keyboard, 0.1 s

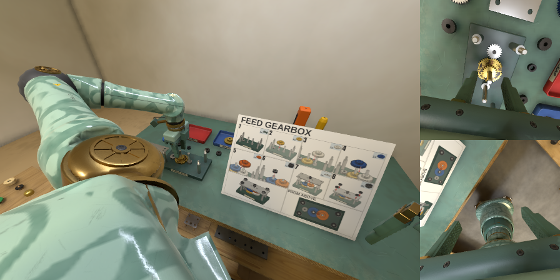R 295 275 41, 0 100 0, 47 0 -88, 110. L -128 443 479, 0 100 0, 37 0 93, 44. Base. Head 62 39. Camera 524, 0 63 78, 100 0 0

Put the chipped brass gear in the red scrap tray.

L> f9 w1
